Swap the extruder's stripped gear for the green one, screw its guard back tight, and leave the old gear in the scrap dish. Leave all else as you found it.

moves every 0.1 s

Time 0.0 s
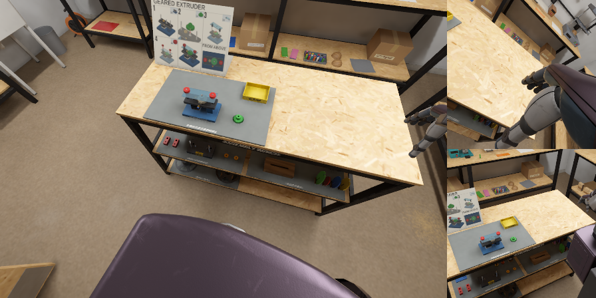C561 R611586306500600500540500592081t513490603i518589604m503590605r489590602l476588586e618546218 E524561

R499499500
R498499500
R494499502501501503500
R488499505502502507500
R481498508504503512500
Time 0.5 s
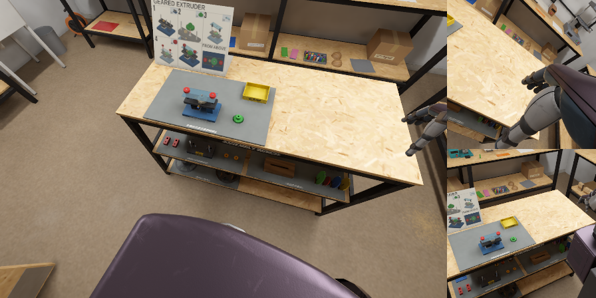C561 R609586307495600502541501591081t513490603i518589604m503590605r489590602l476588586e618546219 E524561

R474495510505504517500e499496503
R468492512505506522500e500494504
R462489513505508527500e500496505
R457485514504509532500e500496506
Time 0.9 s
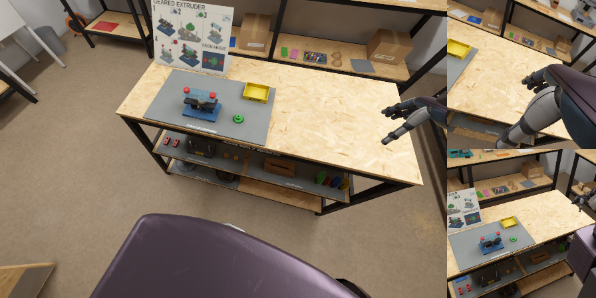C561 R595583312464593511548509587081t513490603i518589604m503590605r489590602l476588586e618545222 E524561

R453479515503511537500e499494510
R452474516501514542500e499493510
R452468516498516546500e499492510
R455462515494517550500e498491512
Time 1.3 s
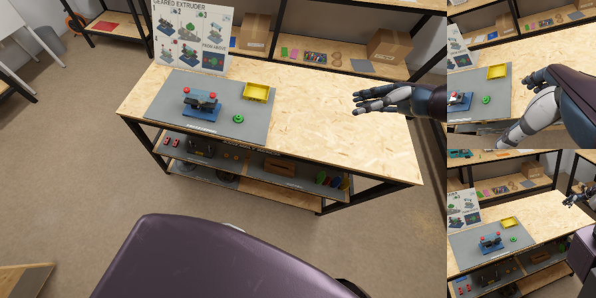C561 R573571319420555524550539577081t513490603i518589604m503590605r489590602l476588586e617542226 E524561

R458457516489519555500e498491512
R465455517485521557500e497489513
R473455518481521559500e497487511
R481455519476522562500e496485511
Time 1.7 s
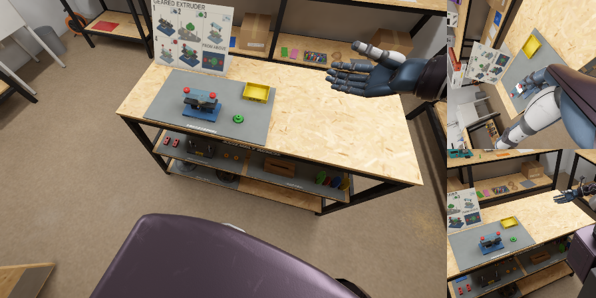C561 R557549328413487547515585551081t513490603i518589604m503590605r489590602l476588586e616536232 E524561

R490460521473522563500e495483511
R497467522470523564500e495483510
R504475521467523565500
R508484519467524565500
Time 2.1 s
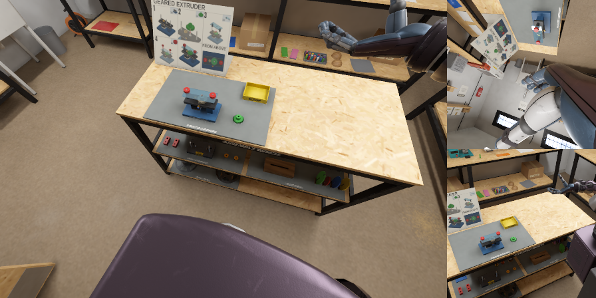C561 R558533338470457585440578519081t513490603i518589604m503590605r489590602l476588586e614529237 E524561

R512493517467525564500
R514502513467526563500
R515510508468528562500e491480506
R515516502471530559500e490479504
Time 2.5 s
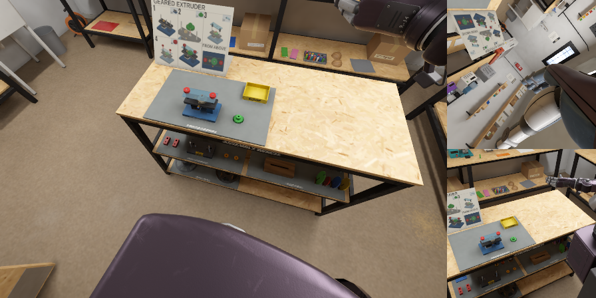C561 R567535345530506595405508530081t513490603i518589604m503590605r489590602l476588586e610520240 E524561

R515520496473533557500e489479503
R514523490476536554500e489479502
R513523485479538549500e488479502
R512523480481540544500e488480501
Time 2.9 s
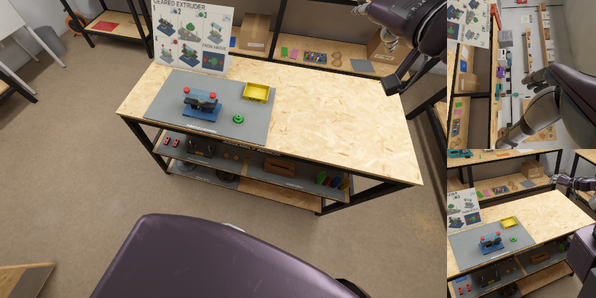C561 R574547340541569560450462578081t513490603i518589604m503590605r489590602l476588586e605511241 E524561

R510522476484540538500e488481500
R509519473486540533500e488482500
R508516472488539527500e489484499
R507513471490538523500e489485499
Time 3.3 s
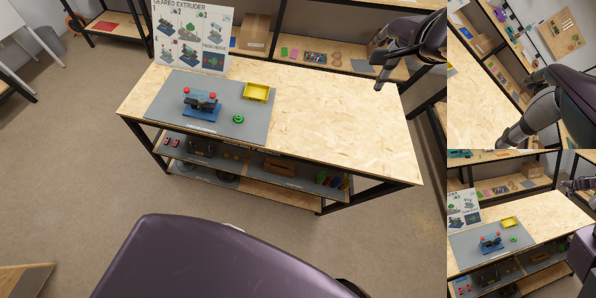C561 R579557327522595522523473594081t513490603i518589604m503590605r489590602l476588586e601504241 E524561

R505510472492535518500e490487499
R504508473493532514500e491488499
R503506476494528510500e492490499
R502504479495524507500e493492499
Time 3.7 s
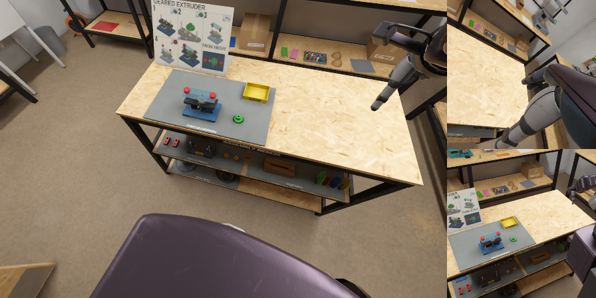C561 R581561315505600505569493572081t513490603i518589604m503590605r489590602l476588586e597499241 E524561

R501503483496519505500e494494499
R500501487497514503500
R499500492498509502500
R499500496
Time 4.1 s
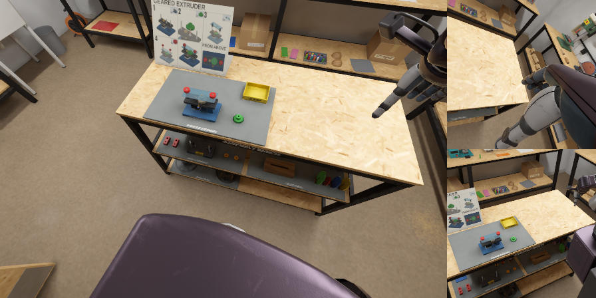C561 R582562309500600500584500554081t513490603i518589604m503590605r489590602l476588586e595496240 E524561

R499500499500501500500
hold
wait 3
R498499501
R497499501
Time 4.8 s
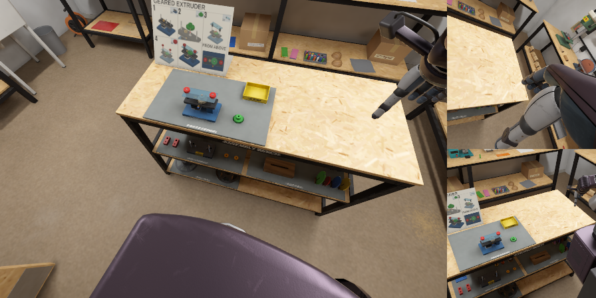C561 R582562309500600500585500553081t513490603i518589604m503590605r489590602l476588586e595496240 E524561

hold
hold
hold
R499501499
R499504499e500504499
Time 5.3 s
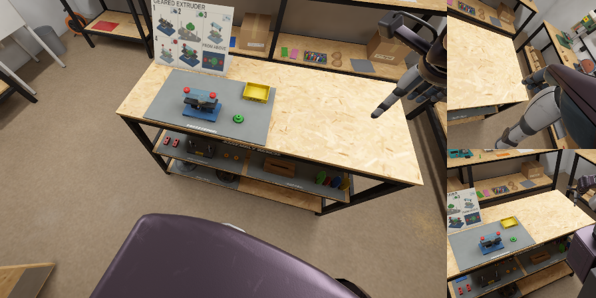C561 R581562309500600500585500553081t513490603i518589604m503590605r489590602l476588586e595496240 E524561

R498510500e500509500
R498515500e500516500
R499519500e500520500
R499524500e501522501
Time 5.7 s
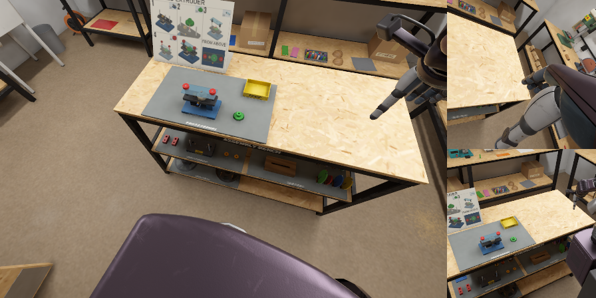C561 R581563308500600500585500553081t513490603i518589604m503590605r489590602l476588586e595496240 E524561

R499523500e501521501
R499521500e501521500
R498519500e500520500
R498520500e500520500
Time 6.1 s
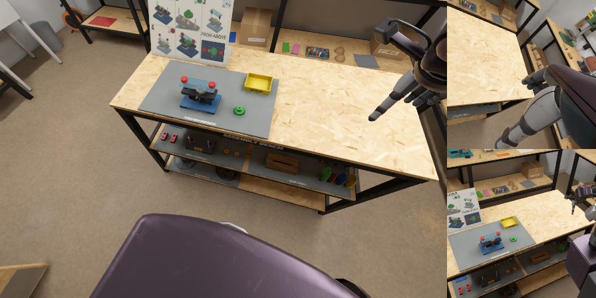C561 R581564308500600500585500553081t513490603i518589604m503590605r489590602l476588586e595497241 E524561

R498520500e500521500
R499521500e501521500
R499519500e501520499
R499518500e500519499
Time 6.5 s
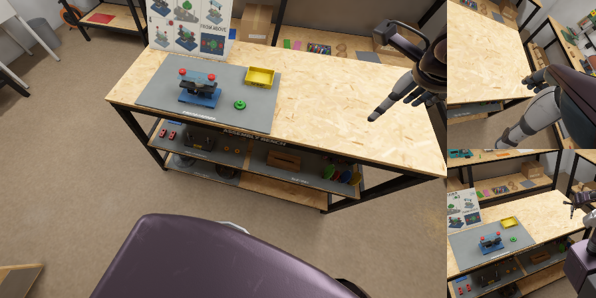C561 R581564308500600500585500553081t513490603i518589604m503590605r489590602l476588586e595497241 E524561

R499519500e500520499
R499519500e500520499
R498519500e500521499
R498520500e501522500
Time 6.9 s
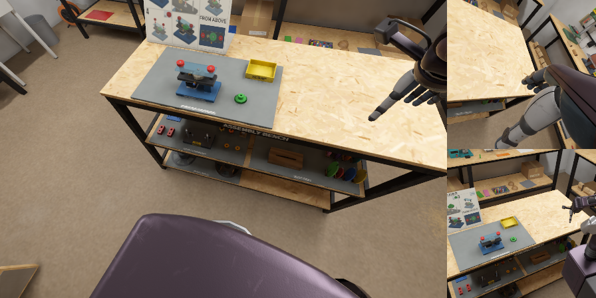C561 R581564309500600500585500553081t513490603i518589604m503590605r489590602l476588586e595496241 E524561

R499521500e501521500
R499520500e500520500
R499519500e500520499
R499518500e500520499
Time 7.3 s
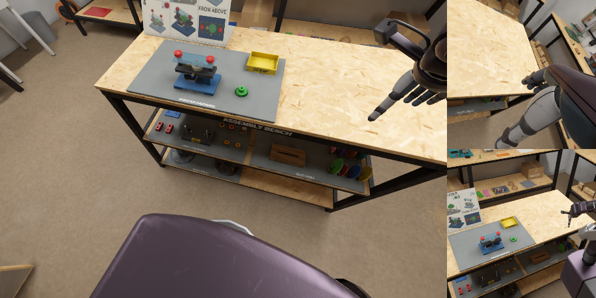C561 R581564309500600500585500553081t513490603i518589604m503590605r489590602l476588586e595497241 E524561

R499516500e500519498
R499512500e499517497
R498507500e500511498
hold
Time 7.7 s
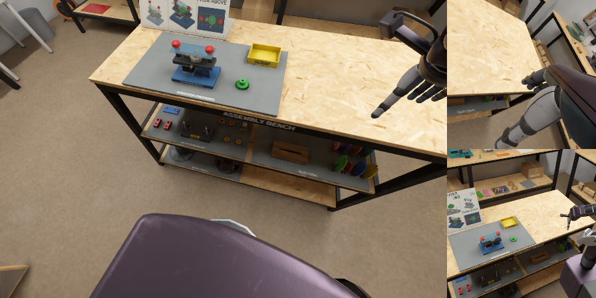C561 R581562309500600500585500553081t513490603i518589604m503590605r489590602l476588586e595496240 E524561

hold
hold
hold
hold
B501501502
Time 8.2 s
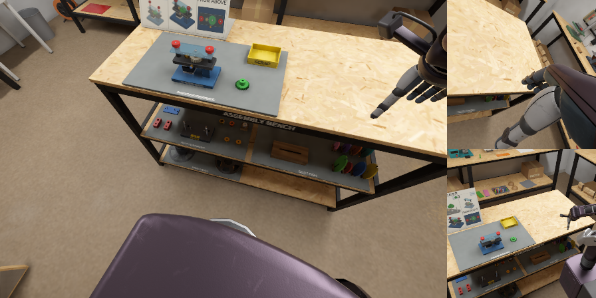C561 R581562309500600500585500553081t513490603i518589604m503590605r489590602l476588586e595496240 E524561

R499500500 B503503510
B507506521
B511509533
B515512544
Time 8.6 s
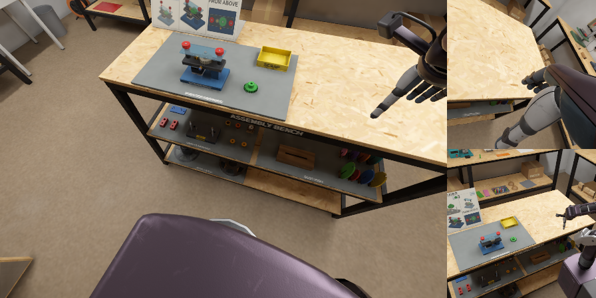C561 R581562309500600500585500553081t513490603i518589604m503590605r489590602l476588586e594496241 E524561

B518516554
B520518562
B522520569
B523521573
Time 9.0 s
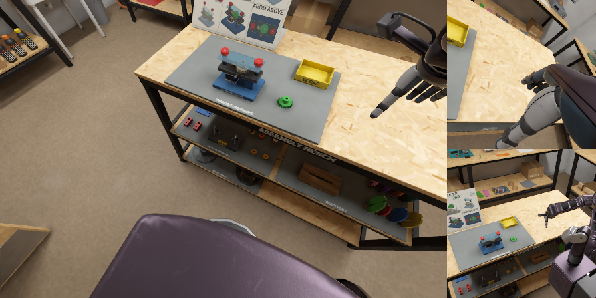C561 R581562309500600500585500553081t513490603i518589604m503590605r489590602l476588586e594496241 E524561

B524523576
B525523576
B524522576
B523521572
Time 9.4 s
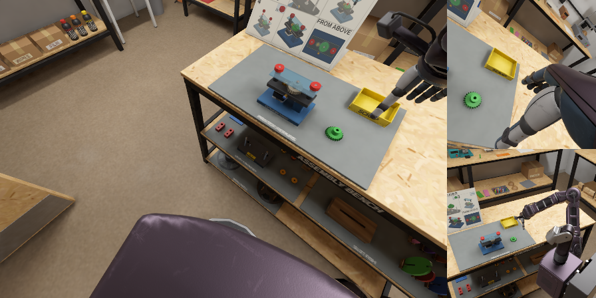C561 R581562309500600500585500553081t513490603i518589604m503590605r489590602l476588586e594496240 E524561

B521519566
B519517560
B517515552
B514513542
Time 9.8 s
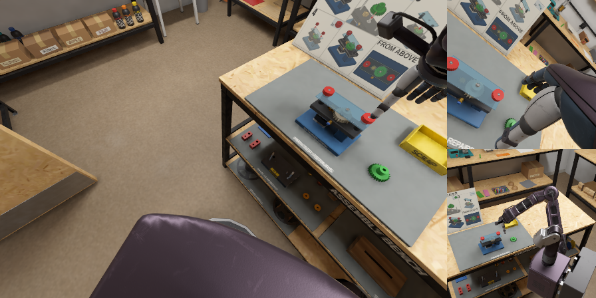C561 R581562308500600500585500553081t513490603i518589604m503590605r489590602l476588586e595496240 E524561

B510509531
B506505519
hold
hold
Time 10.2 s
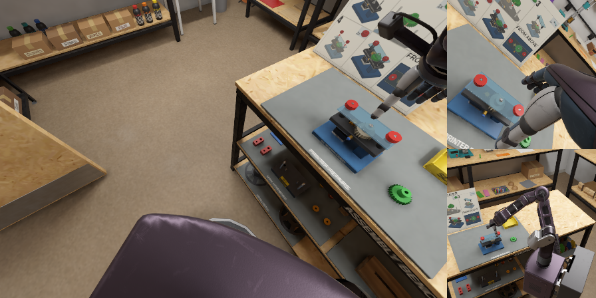C561 R581562308500600500585500553081t513490603i518589604m503590605r489590602l476588586e595496240 E524561

hold
hold
hold
hold
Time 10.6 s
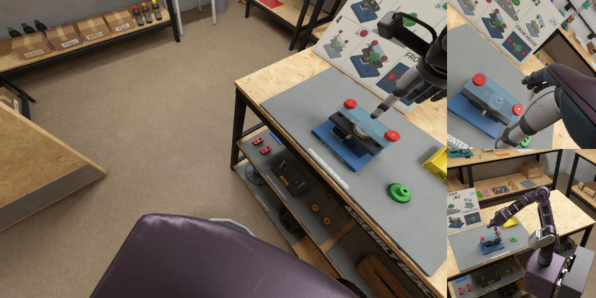C561 R581562309500600500585500553081t513490603i518589604m503590605r489590602l476588586e595496240 E524561

hold
hold
E492497
E469487
E437474
